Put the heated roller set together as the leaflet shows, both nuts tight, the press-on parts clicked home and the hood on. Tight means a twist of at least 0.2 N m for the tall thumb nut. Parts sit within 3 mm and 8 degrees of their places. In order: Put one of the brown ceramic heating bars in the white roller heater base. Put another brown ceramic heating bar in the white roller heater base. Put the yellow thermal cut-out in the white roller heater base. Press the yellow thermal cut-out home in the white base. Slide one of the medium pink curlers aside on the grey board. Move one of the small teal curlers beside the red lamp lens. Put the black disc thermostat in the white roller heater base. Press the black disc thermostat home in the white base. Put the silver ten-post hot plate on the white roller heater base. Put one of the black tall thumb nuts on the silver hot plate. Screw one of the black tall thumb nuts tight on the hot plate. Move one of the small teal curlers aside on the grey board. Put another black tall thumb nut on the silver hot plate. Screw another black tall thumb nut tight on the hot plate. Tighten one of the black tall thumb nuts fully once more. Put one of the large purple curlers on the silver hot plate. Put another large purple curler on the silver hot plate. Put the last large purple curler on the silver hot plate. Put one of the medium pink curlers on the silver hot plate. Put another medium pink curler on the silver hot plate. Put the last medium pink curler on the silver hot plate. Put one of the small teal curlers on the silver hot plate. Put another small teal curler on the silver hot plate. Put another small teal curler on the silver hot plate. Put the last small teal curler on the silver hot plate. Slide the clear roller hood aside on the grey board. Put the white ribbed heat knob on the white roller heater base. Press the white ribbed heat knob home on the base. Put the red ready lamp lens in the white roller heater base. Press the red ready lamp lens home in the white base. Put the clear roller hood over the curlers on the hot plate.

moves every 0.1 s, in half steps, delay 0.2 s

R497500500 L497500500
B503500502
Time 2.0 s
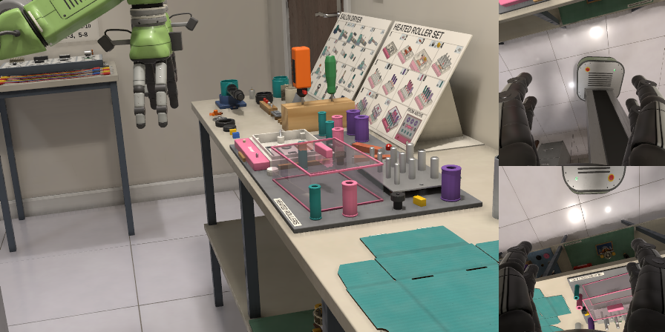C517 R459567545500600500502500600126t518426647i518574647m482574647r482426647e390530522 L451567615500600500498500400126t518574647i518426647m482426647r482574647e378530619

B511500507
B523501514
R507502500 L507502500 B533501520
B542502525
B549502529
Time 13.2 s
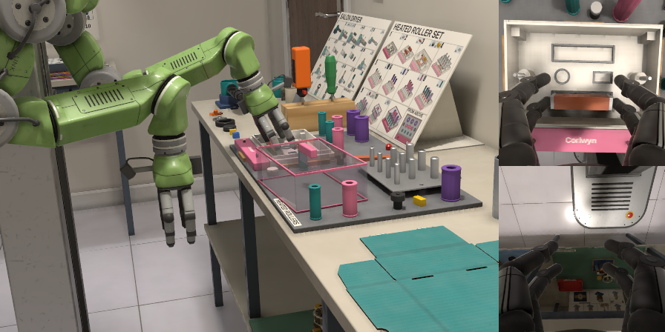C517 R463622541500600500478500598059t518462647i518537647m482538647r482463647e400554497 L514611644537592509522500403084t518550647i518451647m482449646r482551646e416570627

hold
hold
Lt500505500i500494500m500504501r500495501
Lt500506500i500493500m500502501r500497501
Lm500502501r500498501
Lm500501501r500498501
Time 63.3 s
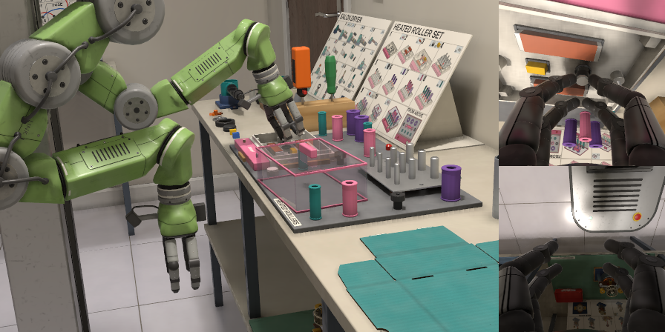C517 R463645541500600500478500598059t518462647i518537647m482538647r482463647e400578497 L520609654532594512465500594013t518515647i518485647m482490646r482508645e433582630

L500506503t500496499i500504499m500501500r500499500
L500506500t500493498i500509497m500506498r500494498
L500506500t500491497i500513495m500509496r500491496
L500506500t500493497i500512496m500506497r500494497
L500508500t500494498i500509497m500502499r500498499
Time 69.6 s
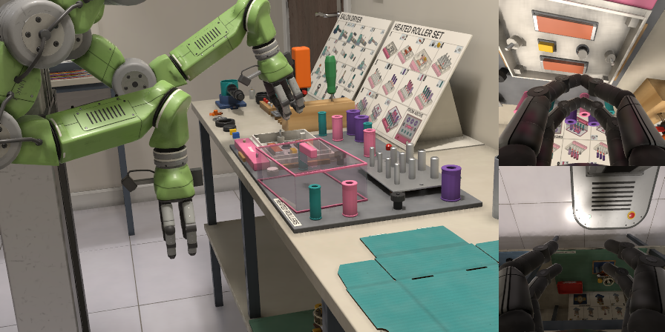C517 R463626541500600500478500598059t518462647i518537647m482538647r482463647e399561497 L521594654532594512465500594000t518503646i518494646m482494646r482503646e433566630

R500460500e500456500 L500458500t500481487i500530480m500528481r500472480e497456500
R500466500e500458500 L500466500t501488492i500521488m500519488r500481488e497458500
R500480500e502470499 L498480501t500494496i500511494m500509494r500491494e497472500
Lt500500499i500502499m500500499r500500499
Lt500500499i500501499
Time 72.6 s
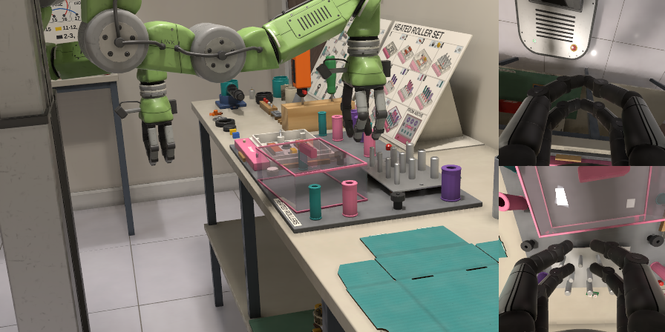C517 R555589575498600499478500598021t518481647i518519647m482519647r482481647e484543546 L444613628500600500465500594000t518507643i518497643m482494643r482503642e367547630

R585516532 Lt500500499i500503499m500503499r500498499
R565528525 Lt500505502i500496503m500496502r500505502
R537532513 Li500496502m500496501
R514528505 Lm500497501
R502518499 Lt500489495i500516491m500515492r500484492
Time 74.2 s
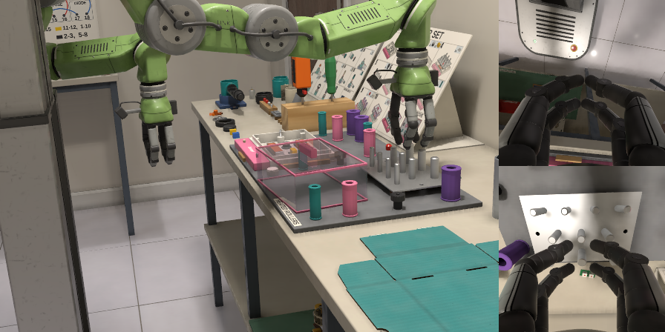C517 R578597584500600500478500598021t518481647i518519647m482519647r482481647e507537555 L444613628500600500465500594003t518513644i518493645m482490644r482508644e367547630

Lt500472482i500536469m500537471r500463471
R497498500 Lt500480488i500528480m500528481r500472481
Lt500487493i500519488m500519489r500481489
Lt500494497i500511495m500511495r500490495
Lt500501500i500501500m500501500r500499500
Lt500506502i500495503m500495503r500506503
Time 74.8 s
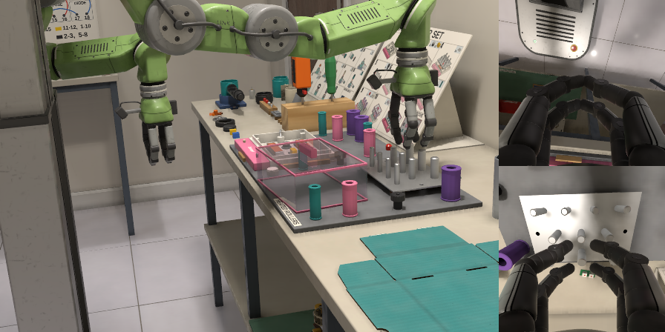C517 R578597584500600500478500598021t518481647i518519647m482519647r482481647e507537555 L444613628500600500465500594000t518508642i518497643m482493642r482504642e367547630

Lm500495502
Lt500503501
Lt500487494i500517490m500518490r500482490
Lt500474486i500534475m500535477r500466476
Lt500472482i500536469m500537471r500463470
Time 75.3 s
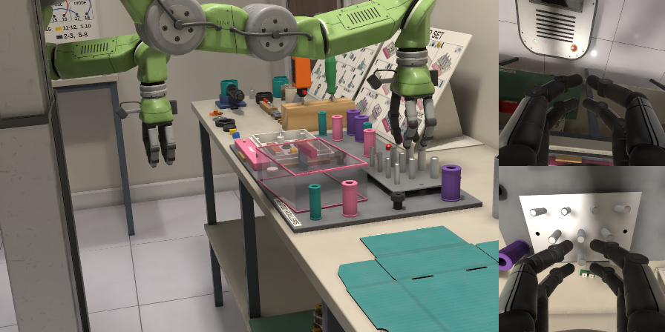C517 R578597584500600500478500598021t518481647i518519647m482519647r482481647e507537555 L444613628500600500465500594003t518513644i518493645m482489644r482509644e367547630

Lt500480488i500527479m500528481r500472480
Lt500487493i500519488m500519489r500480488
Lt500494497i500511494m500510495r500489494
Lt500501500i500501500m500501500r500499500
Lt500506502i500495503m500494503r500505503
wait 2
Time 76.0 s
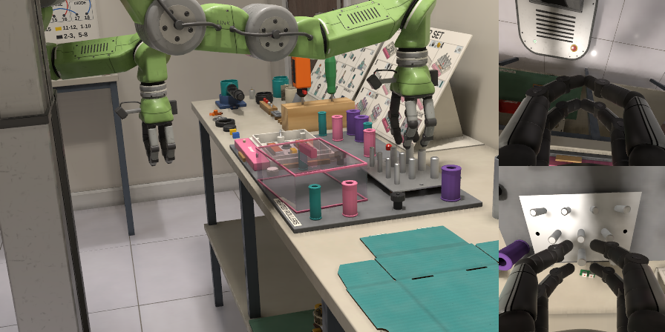C517 R578597584500600500478500598021t518481647i518519647m482519647r482481647e507537555 L444613628500600500465500594000t518509643i518496643m482493643r482505643e367547630

Lt500487494i500517490m500518491r500482490
Lt500474485i500534474m500535476r500466475
R499506498 Lt500472482i500536469m500537471r500464470
R502518499 Lt500479487i500529478m500530478r500471478
R502524499 Lt500486491i500521485m500522486r500479486
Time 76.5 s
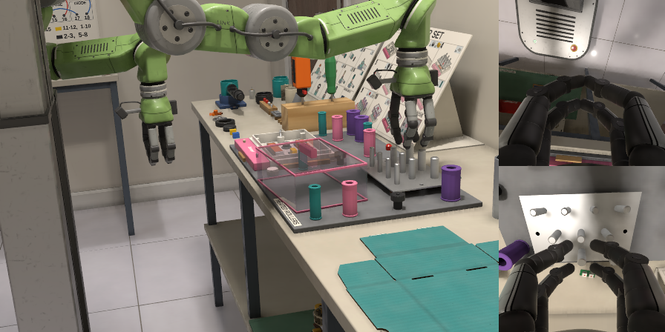C517 R578598584500600500478500598021t518481647i518519647m482519647r482481647e507537555 L444613628500600500465500594000t518507642i518498642m482494642r482503641e367547630

R500526500t500502500i500498500m500498500r500502500 Lt500492496i500513493m500513493r500488493
R496522498t500506500i500495500m500495500r500506500 Lt500499499i500504498m500504498r500497498
R497512500i500495500m500495500 Lt500506502i500494503m500494503r500506503
R497506500t500506500i500494500m500495500r500506500
Rt500503499i500496499m500496499r500505499 Lm500496502r500504502
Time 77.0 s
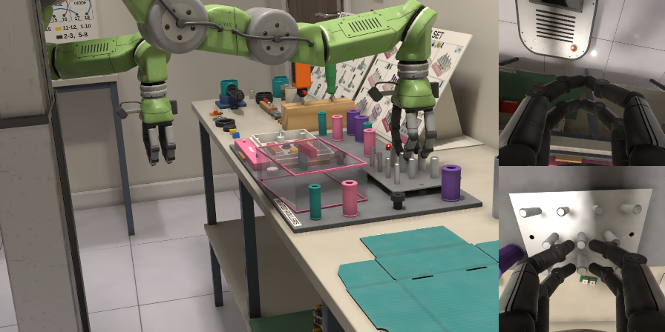C517 R579604584500600500478500598015t518485647i518516647m482516647r482484647e507538555 L444613628500600500465500594000t518509642i518497643m482493642r482505642e367547630

Rt500513494i500482492m500481492r500519491 Lt500491497i500512494m500513494r500487494
Rt500521488i500471483m500469482r500531482 Lt500477489i500530480m500531481r500470481
Rm500470483 Lt500470482i500539469m500539470r500462470
Rt500519490i500474485m500472484r500528484 Lt500478487i500530478m500530479r500470478
R499496498t500520489i500472484m500470483r500530483 Lt500486492i500522486m500522487r500478487
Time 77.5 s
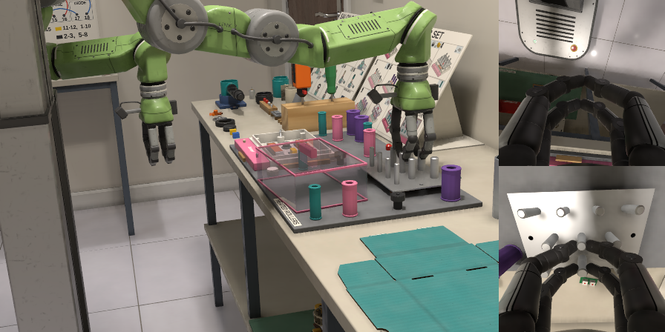C517 R578604584500600500478500598006t518489646i518511646m482513646r482488646e507539555 L444613628500600500465500594000t518507642i518497642m482494642r482504642e367547630

Rt500521489i500471483m500469482r500531482 Lt500493496i500514493m500513493r500487493
Lt500499499i500504498m500504498r500496498
Lt500505502i500495503m500495503r500505503
Lm500495502r500505502
hold
Lt500492497i500511495m500511495r500489495
R497484500 Lt500479489i500529481m500529482r500471482
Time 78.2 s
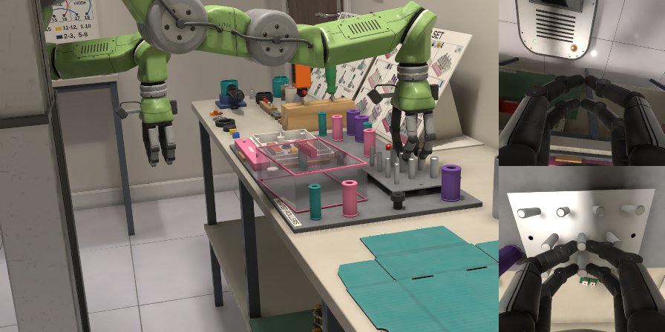C517 R578604584500600500478500598006t518489646i518511646m482512646r482488646e507539555 L444613628500600500465500594003t518512644i518493645m482490645r482508644e367547630

R496466501 Lt500471481i500539468m500539470r500461470
R488444511e494490502 Lt500477486i500531476m500532478r500469477
R475426523501500502500e491488511 Lt500485491i500523484m500523486r500478485
R456430542e479486515 Lt500492495i500515491m500515492r500486492e500500500
R442446559e469486522 Lt500498499i500505498m500505498r500496498e500504500
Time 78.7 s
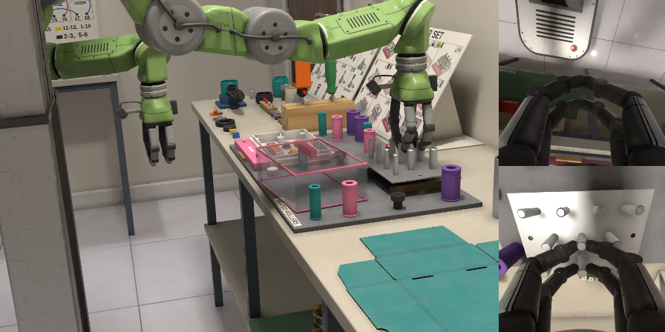C517 R578598585500600500478500598006t518489646i518511646m482512646r482488646e506538555 L444613628500600500465500594000t518507643i518497643m482494642r482503642e367547630

R431468569e465494527 Lt500505501i500496502m500496502r500505502
R427480573e463496527 Li500495502m500496502e502500499
R427488573e463496527 Le502502499
R427490573 Lt500491497i500512494m500512494r500488494
R427490573 L499498498t500478489i500530480m500530481r500471481
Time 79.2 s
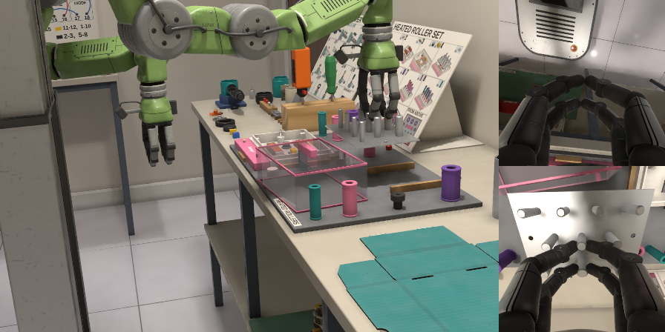C517 R560585603500600500478500598006t518489646i518511646m482512646r482488646e495536562 L444613628500600500465500594002t518512644i518494645m482490644r482508644e367547630

R425492574 Lt501472482i500537469m500538471r500463470
R424494572 Lt501478486i500530476m500531478r500470478
R425494571 Lt500485491i500523485m500522486r500478486
R430502570 Lt500492496i500514492m500513493r500487493
R432514566 Lt500499499i500505498m500504498r500496498
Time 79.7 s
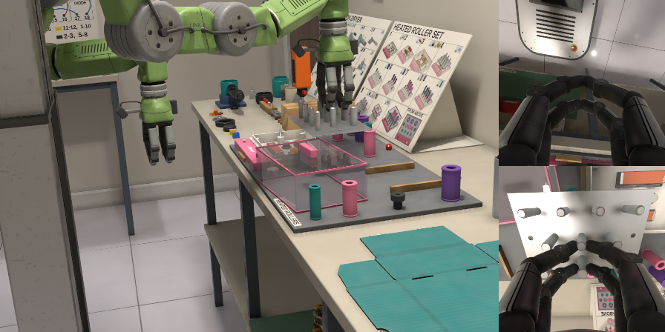C517 R540584623500600500478500598006t518489646i518511646m482512646r482488646e486535570 L444613628500600500465500594000t519507642i518497643m482494642r482504642e367547630

R446530551 Lt500506502i500495503m500495503r500505503
R465544533 Lm500495502r500505502
R482542516 Lr500504502
R492528503502498499500 Lt500491496i500512493m500512494r500488494
R499512498 Lt500477488i500530479m500530481r500470481
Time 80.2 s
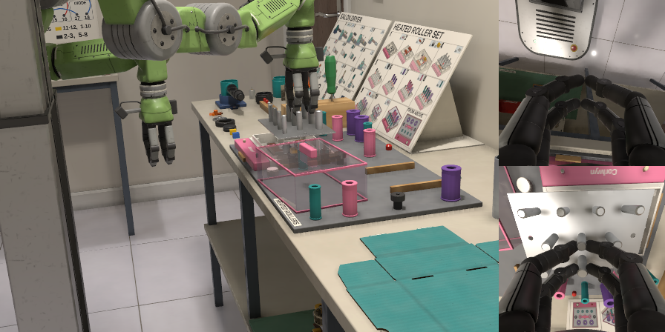C517 R526592637500600500478500598006t518489646i518511646m482512646r482488646e481538575 L444613628500600500465500594003t518512644i518493645m482490644r482508644e367547630

Lt500471481i500538468m500539470r500462469
Rt501520489i499469482m499467480 Lt500478487i500530477m500531478r500469478
Lt500485492i500523485m500523486r500478486
Lt500492496i500514492m500514493r500486493
Ri499468481m499466479r499532482 Lt500499499i500505498m500505498r500496498
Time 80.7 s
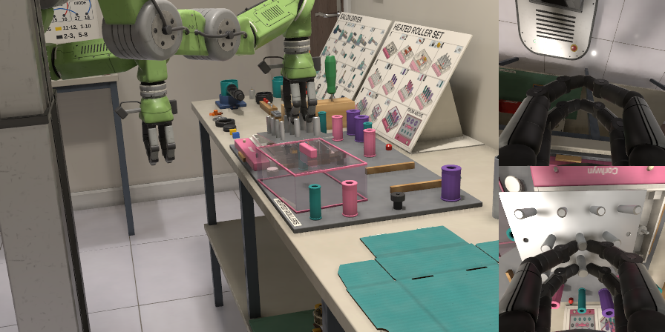C517 R526595638500600500477500597006t518490645i518512646m482513646r482489645e481538575 L444613628500600500465500594000t518507642i518497643m482494642r482503642e367547630

Lt500505502i500495503m500495503r500505503
Lm500495502r500505502
Lt500503501
Lt500492497i500510495m500511495r500490495
Lt500479489i500529481m500529482r500471482
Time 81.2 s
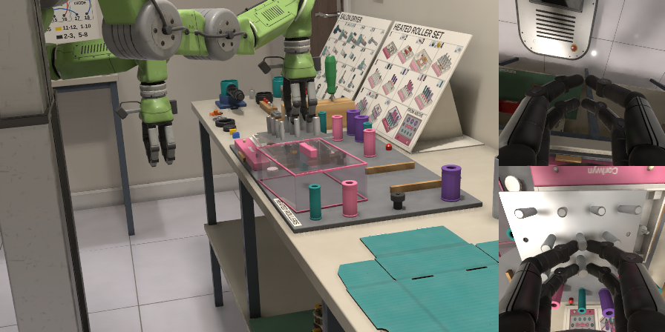C517 R526595638500600500477500597006t519490645i518512646m482513646r482489645e481538575 L444613628500600500465500594002t518512644i518494645m482490644r482508644e367547630

Lt500471482i500538468m500539470r500461470
Lt500477486i500532475m500532477r500468476
Lt500484491i500524484m500524485r500477485
Lt500491495i500515491m500515492r500486492
Lt500498498i500506497m500506497r500495497
Lt500505501i500496502m500496502r500504502
Li500496502m500495502r500505502
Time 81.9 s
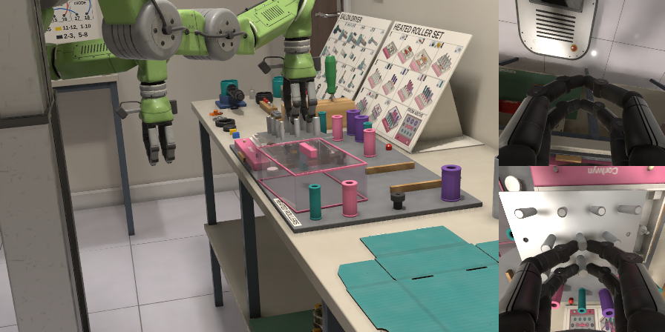C517 R526595638500600500477500597006t519490645i518512646m482513646r482489645e481538575 L444613628500600500465500594000t518507643i518497643m482493642r482504642e367547630

Lt500503501i500496502
Ri499467480m499465478 Lt500493497i500510495m500510495r500490495
Lt500479490i500528482m500529483r500472483
Lt500471482i500538468m500539471r500462470
Lt500477486i500532475m500532477r500468476
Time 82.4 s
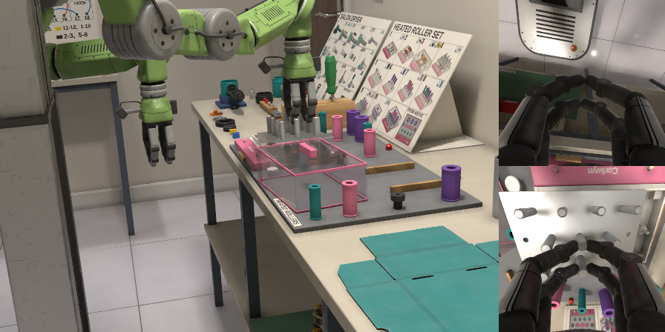C517 R526595638500600500477500597006t519490645i518512646m482513646r482489645e481538575 L444613628500600500465500594000t518508642i518497643m482493642r482504642e367547630

Lt500484491i500524484m500524486r500476485
Lt500491495i500516490m500515492r500485491
Lt500498499i500507497m500506498r500494498
Lt500505502i500497502m500496502r500504502
Lt500505502i500496502m500495502r500505502
hold
Lt500493497i500510495m500510495r500490495
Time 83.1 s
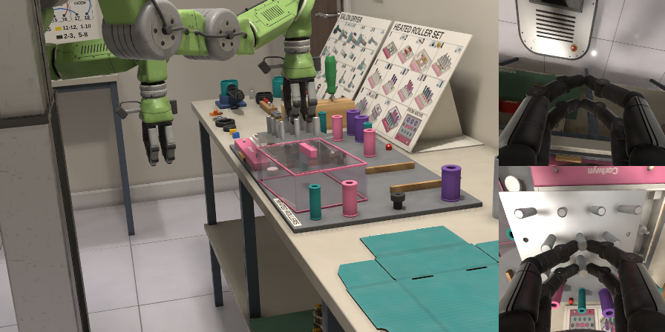C517 R526595638500600500477500597006t519490645i518512646m482513646r482489645e481538575 L444613628500600500465500594000t518510644i518495644m482492644r482506644e367547630

Lt500479488i500528481m500528482r500472482
R498494497 Lt500470481i500538468m500539470r500461469
R499490496503500500500 Lt500478486i500530477m500531479r500470478
R499486496 Lt500485491i500522485m500522487r500478486
R499486496 Lt500492495i500514492m500513493r500487493
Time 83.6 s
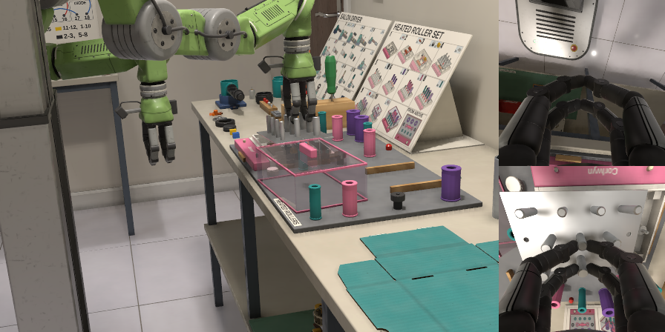C517 R526594638500600500478500597006t519490645i518512646m482513646r482488645e481538575 L444613628500600500465500594000t518507642i518498643m482494642r482503642e367547630

R500486497 Lt500499499i500504498m500504499r500496499
R499486498 Lt500505502i500495503m500495503r500505503
R499488498
R498492497 Lm500497501
Lt500490495i500514492m500514492r500486492
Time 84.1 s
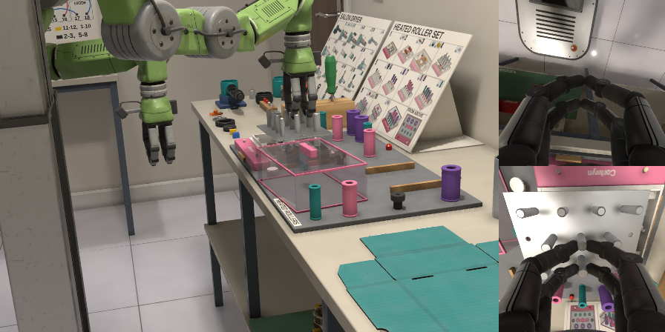C517 R526592637500600501478499597006t519490645i518512646m482513646r482488646e481537575 L444613628500600500465500594000t518511644i518495644m482491644r482506644e367547630

Lt500476487i500531477m500532479r500469478
Lt500472482i500537469m500537471r500463470
Rt500519490m500465477r500531482 Lt500479487i500529478m500530480r500471479
Lt500486492i500521486m500521488r500479487
Lt500493496i500513493m500512494r500487493
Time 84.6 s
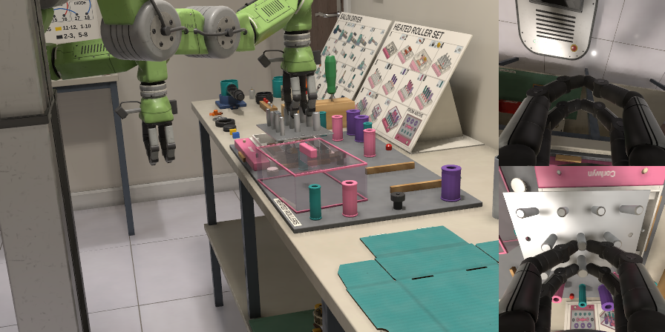C517 R526591637500600501477499597006t518490645i518512646m482513646r482488646e481537575 L444613628500600500465500594000t518507642i518498643m482494642r482504642e367547630

Lt500500499i500504499m500503499r500497499
Lt500505502i500495503m500494503r500505503
Lt500505501r500505502
Lt500503501
Lt500489495i500515491m500516491r500484491
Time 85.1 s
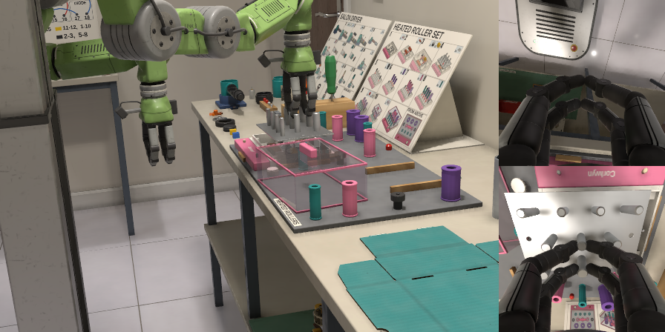C517 R526591637500600501477499597006t518489645i518511646m482512646r482488646e481537575 L444613628500600500465500594002t518512644i518494645m482490644r482508644e367547630

Lt500475487i500533476m500533478r500467478
Lt500472483i500536469m500537471r500463471
Lt500480488i500528479m500529480r500472480
Lt500487493i500521487m500521488r500481488
Lt500494496i500512493m500512494r500489494
Lt500501500i500502499m500503499r500499499
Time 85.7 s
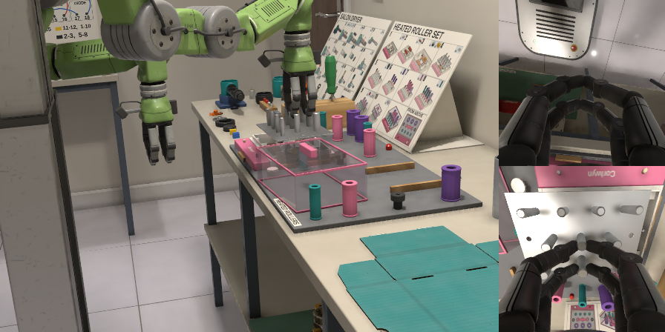C517 R526591637500600501477499597006t518489645i518511646m482512646r482488646e481537575 L444613628500600500465500594000t518507642i518497643m482493642r482504642e367547630

Lt500506502i500495503m500495503r500506503
hold
hold
Lt500488495i500516491m500516492r500484492
Lt500475486i500533476m500533477r500467477
Lt500472482i500536469m500537470r500463470
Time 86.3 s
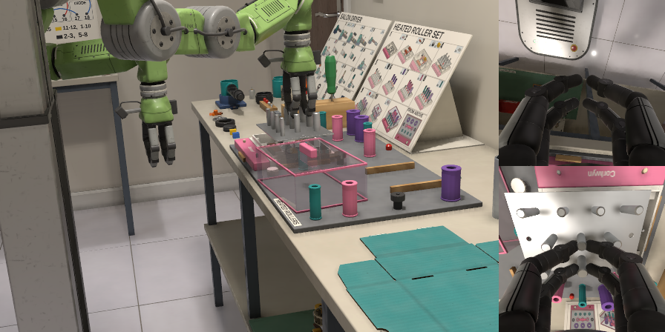C517 R526591637500600501477499597006t518489645i518511646m482512646r482488646e481537575 L444613628500600500465500594004t518513644i518493645m482489645r482509644e367547630

Lt500480487i500528478m500529479r500472479
Lt500487493i500520487m500520488r500480488
Lt500494496i500511493m500511494r500489494
Lt500501500i500502499m500502499r500498499
Lt500506502i500495503m500495503r500506503
Li500495503
hold
Lt500488495i500516491m500516491r500484491
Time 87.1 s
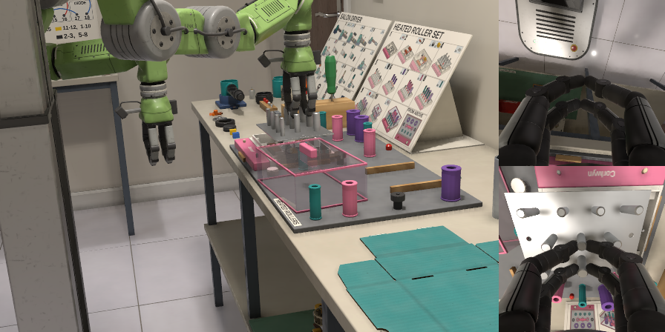C517 R526591637500600501477499597006t518489645i518511646m482512646r482488646e481537575 L444613628500600500465500594000t518511643i518495644m482491644r482507643e367547630

Lt501475487i500533477m500533478r500467478
Lt501472482i500536469m500537471r500463470
Lt500480488i500528479m500528480r500472480
Lt500487493i500520487m500520488r500480488
Lt500494496i500511493m500511494r500489494
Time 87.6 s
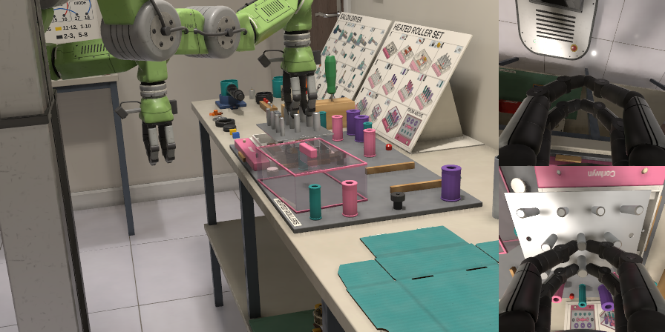C517 R526591637500600501477499597006t518489645i518511646m482512646r482488646e481537575 L444613628500600500465500594000t518507642i518497643m482494642r482504642e367547630

Lt500501500i500502500m500502500r500498500
Ri499468479r499531483 Lt500506502i500495503m500495503r500506503
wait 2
Lt500488495i500516491m500516491r500484491
Rt501521489i499468480r499533481 Lt500475487i500533477m500533478r500467478
Ri499468480r499533480 Lt500472482i500536469m500537471r500463470
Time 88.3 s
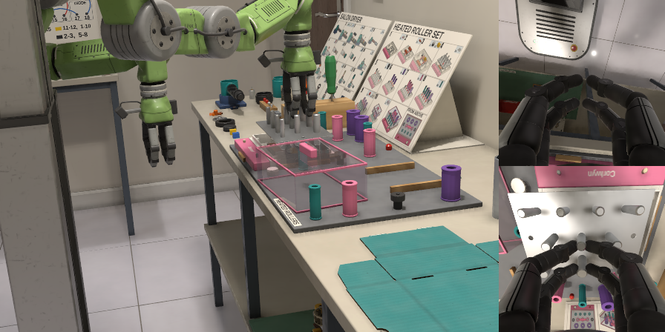C517 R526591637500600501477499597006t518489646i518511645m482512645r482488646e481537575 L444613628500600500465500594004t518513644i518493645m482489645r482509644e367547630

Ri499468480m499465477r499533480 Lt500480488i500528479m500529480r500472480
Ri499468480 Lt500487492i500520486m500520487r500480487
Lt500494496i500512493m500512494r500489494
Lt500501500i500502499m500502499r500498499
Lt500506502i500494503m500495503r500506503
hold
Lt500503501i500496502
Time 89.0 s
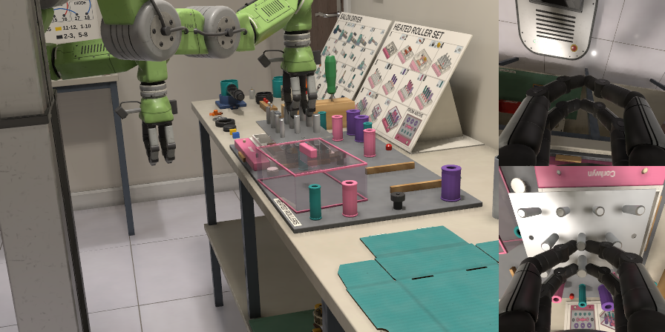C517 R526591637500600501477499597006t519489646i518511645m482512645r482488646e481537575 L444613628500600500465500594000t518509642i518497643m482493643r482505642e367547630

Lt500488495i500516491m500516491r500484491
Lt500475487i500533477m500533478r500467478
Lt500472482i500537469m500537470r500463470
Lt500480488i500528479m500529480r500472480
Lt500487493i500520487m500521488r500480488
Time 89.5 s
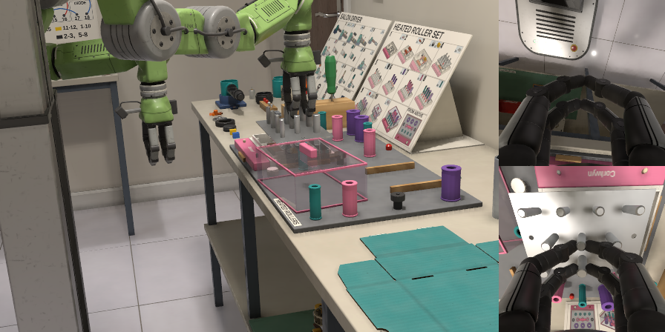C517 R526591637500600501477499597006t519489646i518511645m482512645r482488646e481537575 L444613628500600500465500594000t518508642i518497643m482494642r482504642e367547630

Lt500494496i500512493m500512494r500489494
Lt500501500i500502499m500502499r500498500
Lt500506502i500495503m500495502r500506503
Lm500495502
hold
Lt500488495i500516491m500516492r500484491
Lt500475487i500533477m500533479r500467478
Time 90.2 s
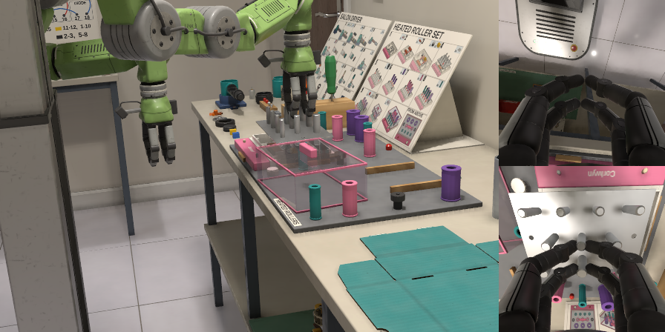C517 R526591637500600501477499597006t519489646i518511645m482512645r482488646e481537575 L444613628500600500465500594002t518512644i518494645m482490644r482508644e367547630

Lt500472482i500536469m500537471r500463470
Lt500480487i500528478m500529480r500472479
Lt500487492i500520486m500521487r500480487
Lt500494496i500512493m500512494r500489494
Lt500501500i500502499m500502499r500498499
Lt500506502i500495503m500494503r500506503
hold
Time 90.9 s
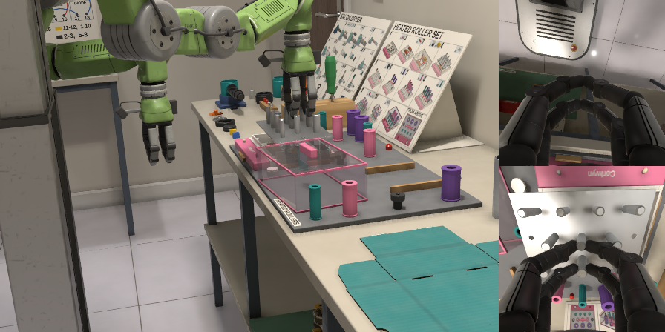C517 R526591637500600501477499597006t519489646i518511645m482512645r482488646e481537575 L444613628500600500465500594000t518508642i518497643m482493642r482504642e367547630

Lm500497502r500504502
Lt500488495i500516491m500516491r500484491
Lt500475487i500533477m500533478r500467478
Lt500472482i500536469m500537471r500463470
Lt500480488i500528479m500529481r500472480
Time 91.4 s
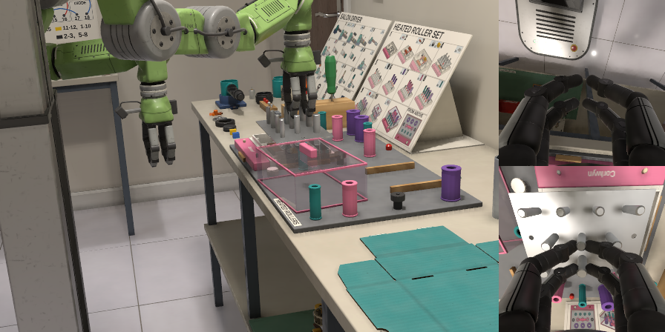C517 R526591637500600501477499597006t519489646i518511645m482512645r482488646e481537575 L444613628500600500465500594000t518510643i518496644m482492643r482506643e367547630

Lt500487492i500520486m500520488r500480487
Ri500469481m500466478r500534480 Lt500494496i500512493m500512494r500489494
Lt500501500i500502500m500502500r500498500
Lt500506502i500495503m500495503r500506503
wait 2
Lt500488495i500515491m500516492r500484491
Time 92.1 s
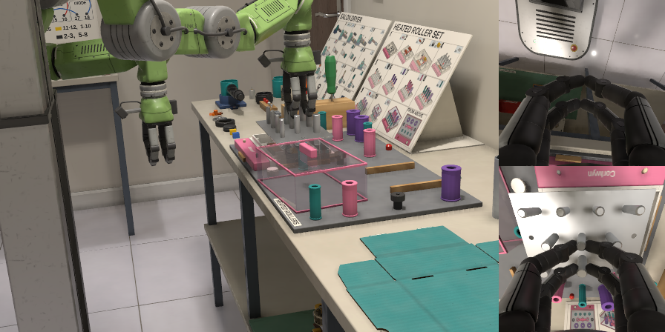C517 R526591637500600501477499597006t519489646i518511645m482512645r482488646e481537575 L444613628500600500465500594000t518511643i518495644m482491644r482507644e367547630

Lt500475487i500532477m500533478r500467478
Lt500472482i500536469m500537470r500463470
Lt500480488i500528479m500529480r500472480
Lt500487493i500520487m500520488r500480488
Lt500494497i500512494m500511494r500489494
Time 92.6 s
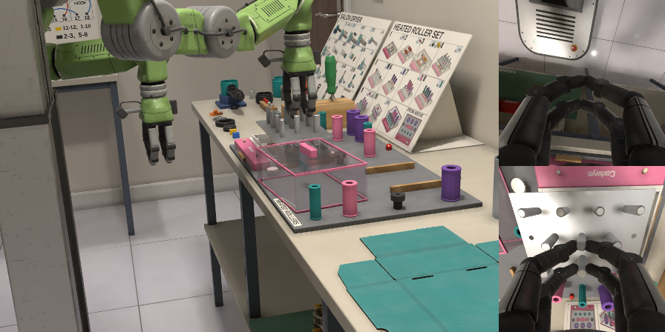C517 R526591637500600501477499597006t519489646i518511645m482512645r482488646e481537575 L444613628500600500465500594000t518507642i518497642m482494642r482504642e367547630

Lt500501500i500502500m500502500r500498500
Lt500506502i500495503m500495503r500506503
hold
Lt500503501
Lt500488494i500515491m500516491r500484491
Lt500475487i500532477m500533478r500467478
Lt500472482i500536469m500537470r500463470
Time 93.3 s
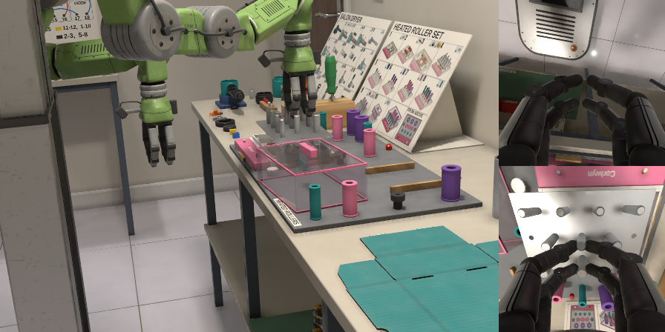C517 R526591637500600501477499597006t519489646i518511645m482512645r482488646e481537575 L444613628500600500465500594003t518513644i518493645m482489645r482509644e367547630

Lt500480488i500528479m500529480r500472480
Lt500487493i500521487m500521488r500480488
Lt500494497i500512494m500512494r500489494
Lt500501500i500502499m500502499r500498499
Lt500506502i500495503m500495503r500506503
hold
Lr500504502
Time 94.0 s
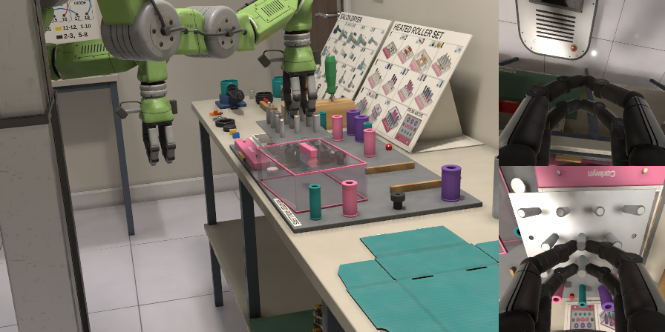C517 R526591637500600501477499597006t519489646i518511645m482512645r482488646e481537575 L444613628500600500465500594000t518508642i518497643m482493643r482504642e367547630

Lt500488495i500516491m500516491r500484491
Rt500522489i500470482r500534479 Lt500475486i500533476m500533477r500467477
Lt500472482i500536469m500537470r500463470
Lt500480488i500528479m500529480r500472480
Lt500487493i500520487m500520488r500480488
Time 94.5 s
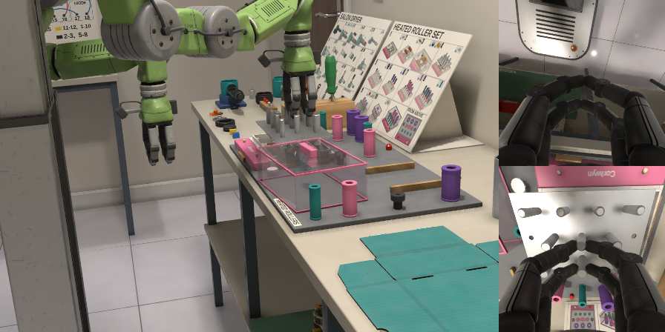C517 R526591637500600501477499597006t518489646i518511645m482512645r482488646e481537575 L444613628500600500465500594000t518507642i518498643m482494642r482504641e367547630

Rt500521489i500470483m500467479 Lt500494496i500512493m500512494r500489494
Lt500501500i500502500m500502500r500499500
Ri500471483m500467480r500533480 Lt500506502i500495503m500495503r500506503
hold
R498494501 Lt500503501
R498492504 Lt500489496i500514493m500514493r500486493
R495494511 Lt500476487i500531478m500532479r500469479
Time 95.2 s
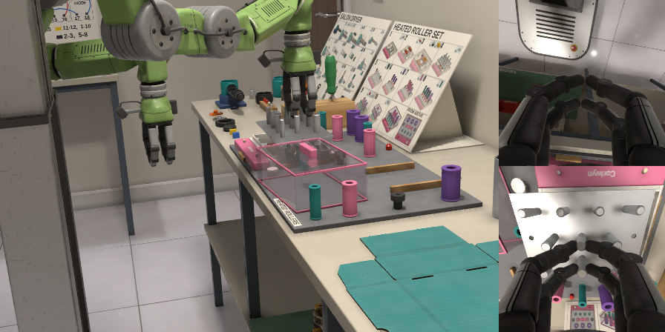C517 R526591637500600501477499597006t518489646i518511645m482512645r482488646e481537575 L444613628500600500465500594004t518513644i518493645m482489645r482508644e367547630

R492498523 Lt500471482i500538468m500538470r500463470
R492504530 Lt500478487i500530477m500530479r500471479
R493512527 Lt500485492i500522485m500521487r500479487
R492518520t501520490i500472484m500468481 Lt500492496i500513492m500513493r500488494
R495520511 Lt500499499i500504498m500503498r500497499
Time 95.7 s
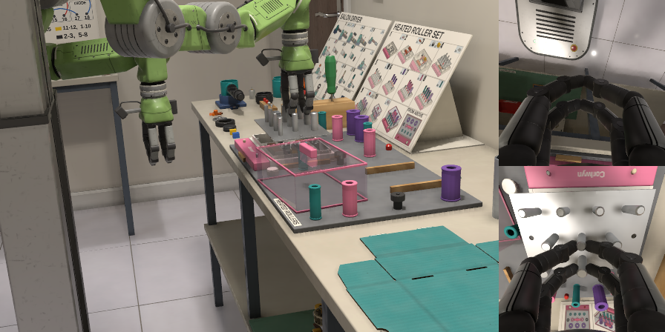C517 R525591642500600501478499597006t518489646i518511645m482512645r482488646e481535578 L444613628500600500465500594000t518507642i518498643m482494642r482503641e367547630

R497516502 Lt500505502i500496502m500495502r500506503
R499508498 Li500496502m500495502
R499500498 Lt500503501
Lt500490496i500514493m500514494r500486493
Lt500477487i500531478m500532480r500469479
